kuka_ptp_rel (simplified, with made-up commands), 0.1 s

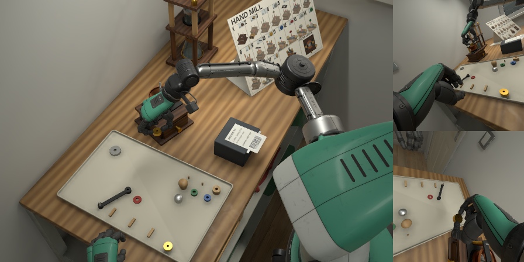R joints 121 65 -93 97 100 -66 0, 574 -257 1022, 0 0 -100, 84 54 0, 11, tips 18 28 107, 18 64 108, 6 44 65, -10 43 58, -21 41 52. L joints 66 47 -43 94 114 -57 -35, 564 85 968, 1 -55 -83, -41 76 -51, 16, tips 15 -32 124, 21 -62 125, 4 -62 125, -13 -63 122, -28 -65 109. Torso joints 179. Base. Camera 256 473 2004, 16 -61 -78, -97 -25 -1

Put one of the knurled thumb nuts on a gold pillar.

R: PTP_REL {A1 -0.31, A2 -1.07, A3 1.02, A4 -5.18, A5 1.39, A6 -1.60, A7 -4.14}
R: GRIP(0.0)
L: PTP_REL {A1 0.03, A2 -0.05, A3 -0.02, A4 -0.06, A5 -0.02, A6 -0.02, A7 -0.01}
L: GRIP(15.7)
